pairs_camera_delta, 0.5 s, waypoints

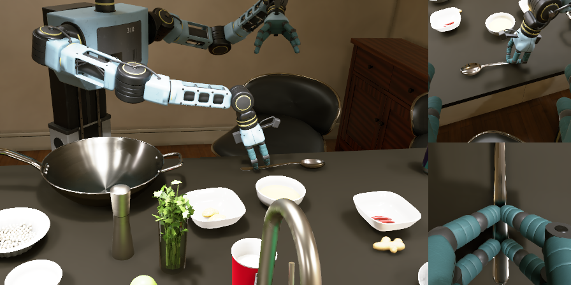R 142 61 1403, 30 84 45, 13 44 -89, 0, tips 19 -6 131, 19 7 131, -19 9 131, -19 -7 131. L 206 -317 1505, -5 85 -52, -100 0 9, 112, tips 19 66 131, 19 -66 131, -19 -66 131, -19 66 131. Camera 671, 5 -90 -43

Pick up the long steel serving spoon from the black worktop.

R: position x=-30 y=+1 z=-4 thumb thumb_x=+0 thumb_y=+2 thumb_z=-1 index index_x=+0 index_y=-5 index_z=-2 middle middle_x=+0 middle_y=-5 middle_z=-2 ring ring_x=+0 ring_y=+5 ring_z=-2 | L: position x=+0 y=+0 z=+0
